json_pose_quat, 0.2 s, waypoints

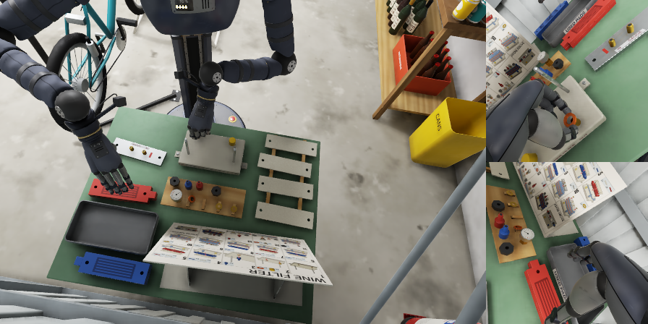R 490 -279 952, 0 0 -100, 94 34 0, 96, tips 15 -12 123, 21 106 124, 4 106 125, -13 107 122, -28 104 102. L 341 -40 853, 0 0 -100, -87 50 1, 9, tips 15 -31 124, 15 -64 125, 7 -45 65, -10 -42 57, -22 -41 52. Camera 892 -66 1751, -41 16 -90, 21 97 8
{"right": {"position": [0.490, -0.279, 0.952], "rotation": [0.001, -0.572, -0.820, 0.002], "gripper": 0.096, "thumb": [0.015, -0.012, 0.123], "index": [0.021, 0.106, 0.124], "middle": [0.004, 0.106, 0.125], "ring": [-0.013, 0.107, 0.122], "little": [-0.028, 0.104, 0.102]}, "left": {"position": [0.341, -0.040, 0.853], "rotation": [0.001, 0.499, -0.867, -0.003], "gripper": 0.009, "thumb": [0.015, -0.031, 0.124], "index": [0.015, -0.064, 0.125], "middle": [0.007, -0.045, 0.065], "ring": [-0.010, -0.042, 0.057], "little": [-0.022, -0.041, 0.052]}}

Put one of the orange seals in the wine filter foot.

{"right": {"position": [0.490, -0.278, 0.952]}, "left": {"position": [0.341, -0.040, 0.851], "rotation": [0.001, 0.499, -0.866, 0.007], "gripper": 0.000, "thumb": [0.015, -0.038, 0.122], "index": [0.016, -0.057, 0.123], "ring": [-0.011, -0.042, 0.057], "little": [-0.021, -0.041, 0.052]}}
